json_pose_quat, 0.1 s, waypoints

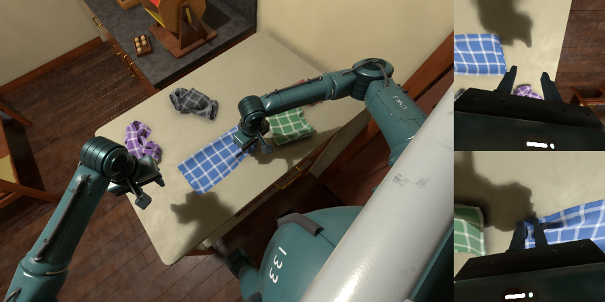R 412 -117 848, -1 0 -100, -11 99 0, 17. L 433 210 963, 2 1 -100, 17 98 1, 50. Base. Camera 153 85 1505, 41 -17 -90, -56 -83 -9
{"right": {"position": [0.412, -0.117, 0.848], "rotation": [0.003, 0.055, -0.998, -0.001], "gripper": 0.017}, "left": {"position": [0.433, 0.210, 0.963], "rotation": [0.009, 0.088, 0.996, 0.006], "gripper": 0.050}, "base": [0.000, 0.000, 0.000]}

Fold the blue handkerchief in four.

{"right": {"position": [0.412, -0.122, 0.848], "rotation": [0.003, 0.051, -0.999, -0.002], "gripper": 0.029}, "left": {"rotation": [0.010, 0.088, 0.996, 0.005]}, "base": [0.000, 0.001, 0.000]}
